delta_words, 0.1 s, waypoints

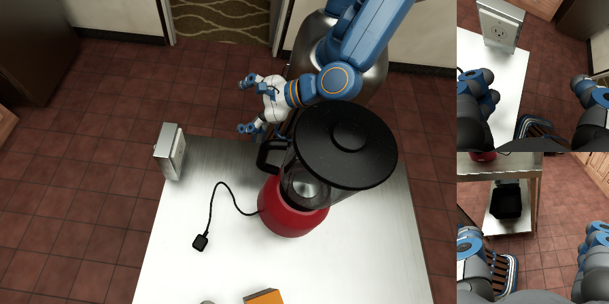R 47 532 991, -23 45 -86, -96 4 28, 115, tips 0 -72 116, 15 70 117, -15 70 117. L 54 488 379, -76 62 21, -6 -38 92, 87, tips 0 56 116, 15 -54 117, -15 -54 117. Camera 725, 2 89 46, 100 -2 0

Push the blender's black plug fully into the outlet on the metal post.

R left 1 near 1 L left 22 down 5 near 11 ccw 4 tipright 4 close 13t500492500i500508500m500508500
